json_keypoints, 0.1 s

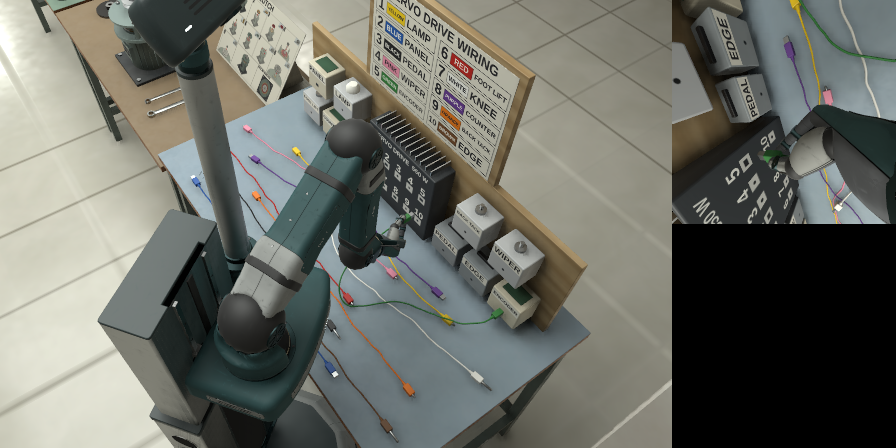R 214 508 946, 12 99 -2, 21 -5 -98, 2, tips 16 34 125, 16 56 126, 6 45 63. Base. Camera 348 -398 2158, -19 56 -80, 94 33 0
{"arm": {"points": [199.1, 388.9, 948.6, 211.7, 508.5, 956.9, 216.2, 507.5, 935.6], "thumb": [16.1, 33.7, 124.5], "index": [16.0, 55.9, 125.8], "middle": [6.5, 45.3, 62.8]}, "base": [0.0, 0.0, 0.000]}

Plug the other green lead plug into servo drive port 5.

{"arm": {"points": [187.4, 415.9, 950.5, 201.8, 535.3, 956.9, 204.6, 534.3, 936.7], "thumb": [17.3, 50.9, 118.6], "index": [19.0, 39.5, 119.3], "middle": [6.4, 45.4, 63.2]}, "base": [0.1, 0.0, 0.000]}
